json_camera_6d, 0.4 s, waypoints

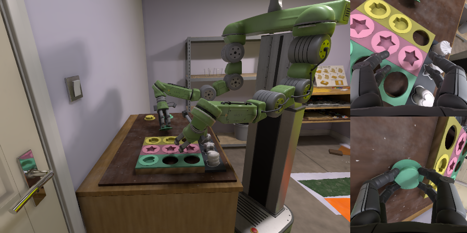R -58 58 1048, 16 96 -23, 18 -26 -95, 37, tips 19 -26 146, 18 27 146, -18 27 146, -18 -26 146. L 63 110 771, -13 49 86, 86 -38 35, 83, tips 19 50 146, 18 -49 146, -18 -49 147, -18 49 147. Base. Camera 456, -3 -95 -33
{"right": {"position": [-0.058, 0.058, 1.048], "rotation": [0.970, -0.114, 0.214, 0.178, -0.262, -0.949], "gripper": 0.037, "thumb": [0.019, -0.026, 0.146], "index": [0.018, 0.027, 0.146], "middle": [-0.018, 0.027, 0.146], "ring": [-0.018, -0.026, 0.146]}, "left": {"position": [0.063, 0.110, 0.771], "rotation": [-0.497, -0.786, 0.368, 0.857, -0.379, 0.348], "gripper": 0.083, "thumb": [0.019, 0.050, 0.146], "index": [0.018, -0.049, 0.146], "middle": [-0.018, -0.049, 0.147], "ring": [-0.018, 0.049, 0.147]}, "base": [0.000, 0.000, 0.000]}

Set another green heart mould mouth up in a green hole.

{"right": {"position": [-0.028, 0.062, 0.954], "rotation": [0.894, -0.055, 0.445, 0.334, -0.580, -0.743], "gripper": 0.023, "thumb": [0.018, -0.018, 0.144], "index": [0.018, 0.013, 0.143], "middle": [-0.018, 0.014, 0.143], "ring": [-0.018, -0.014, 0.143]}, "left": {"position": [0.060, 0.089, 0.744], "rotation": [-0.168, -0.982, 0.088, 0.928, -0.127, 0.349], "gripper": 0.083, "thumb": [0.019, 0.050, 0.146], "index": [0.018, -0.049, 0.146], "middle": [-0.018, -0.049, 0.147], "ring": [-0.018, 0.049, 0.147]}, "base": [0.000, 0.000, 0.000]}
